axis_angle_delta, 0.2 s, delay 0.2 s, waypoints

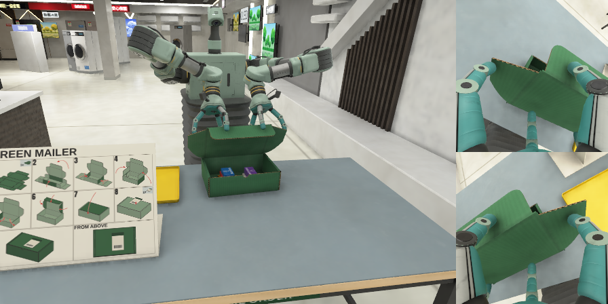R 475 -98 198, 63 -9 -77, -72 -45 -53, 128, tips 0 -72 147, 62 36 147, -62 36 147. L 485 107 197, 63 3 -77, 67 -51 53, 128, tips 0 72 147, 63 -36 147, -62 -36 147. Base. Camera 1471 -312 553, -89 24 -39, 25 97 2

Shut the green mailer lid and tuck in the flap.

right position: -0.8 -0.7 2.1; rotation: 0.92 0.01 -0.39 19.5; gripper: 14.2; thumb: 0.0 -0.9 0.0; index: 0.7 0.4 0.0; middle: -0.7 0.4 0.0
left position: -0.9 -1.1 2.1; rotation: -0.91 0.09 0.41 19.8; gripper: 14.2; thumb: 0.0 0.8 0.1; index: 0.7 -0.4 0.0; middle: -0.6 -0.3 0.0
base: 0.0 0.0 -0.1
